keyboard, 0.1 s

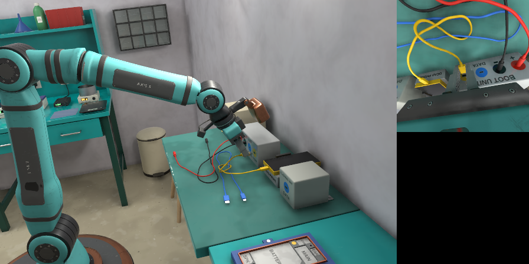R 100 472 943, 42 90 9, -21 0 98, 15. Camera 529, -4 38 92, 99 10 0

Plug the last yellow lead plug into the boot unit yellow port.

> d3 x14
